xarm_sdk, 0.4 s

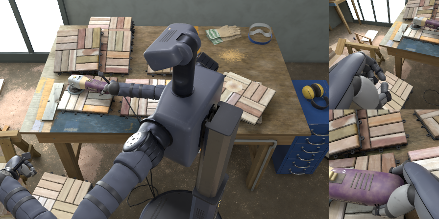R 664 -279 68, 65 15 -74, 7 -99 -14, 37, tips 13 13 127, 20 72 125, 3 57 126, -12 58 122, -28 60 109. L 472 380 323, -16 -44 -88, -94 34 0, 0, tips 18 -37 106, 19 -56 108, 6 -44 74, -10 -40 66, -21 -39 60. Base. Camera -261 698 1380, 32 -58 -75, -88 -48 1
right.set_servo_cartesian([663.5, -278.8, 68.5, -169.7, -40.8, -2.4])
right.set_gripper_position(325)
right.move_thumb(12.7, 12.7, 126.7)
right.move_index(20.3, 71.6, 125.2)
right.move_middle(3.5, 57.2, 125.6)
right.move_ring(-12.2, 58.2, 122.0)
right.move_little(-27.8, 60.4, 109.4)
left.set_servo_cartesian([471.6, 379.7, 323.4, -179.8, -28.0, -110.0])
left.set_gripper_position(0)
left.move_thumb(17.9, -37.4, 106.2)
left.move_index(18.6, -56.2, 107.7)
left.move_middle(6.3, -43.9, 74.4)
left.move_ring(-9.6, -40.1, 65.9)
left.move_little(-20.9, -38.9, 59.5)
base.move(0.0, 0.0, 0.0)

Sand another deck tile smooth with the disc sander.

right.set_servo_cartesian([720.6, -266.1, 72.5, -169.6, -42.2, 0.3])
right.set_gripper_position(190)
right.move_thumb(16.5, 34.6, 125.1)
right.move_index(20.1, 52.6, 119.4)
right.move_middle(4.7, 45.8, 120.2)
right.move_little(-28.0, 60.6, 109.4)
left.set_servo_cartesian([470.7, 380.4, 322.9, -179.8, -28.1, -110.0])
left.move_thumb(17.7, -37.5, 106.6)
left.move_index(18.7, -56.2, 107.4)
left.move_middle(6.2, -43.8, 74.7)
left.move_ring(-9.7, -39.6, 66.0)
left.move_little(-20.7, -38.8, 59.6)
